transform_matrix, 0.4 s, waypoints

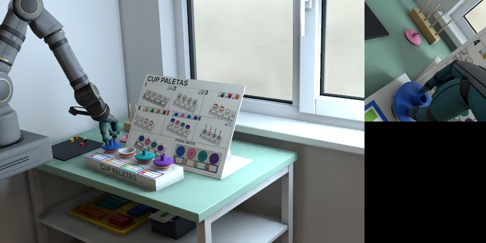R 425 -79 77, 0 0 -100, 99 14 0, 13, tips 12 21 104, 13 58 105, 5 36 61. Base. Camera -711 -1347 640, 73 61 -29, 63 -78 -6
matrix: -0.137 0.991 -0.002 0.425 0.991 0.137 0.000 -0.079 0.000 -0.002 -1.000 0.077; gripper: 0.013; thumb: 0.012 0.021 0.104; index: 0.013 0.058 0.105; middle: 0.005 0.036 0.061
base: 0.000 0.000 0.000

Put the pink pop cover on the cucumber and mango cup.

matrix: -0.137 0.991 -0.001 0.428 0.991 0.137 0.000 -0.076 0.000 -0.001 -1.000 0.097; gripper: 0.016; thumb: 0.012 0.019 0.104; middle: 0.005 0.036 0.063
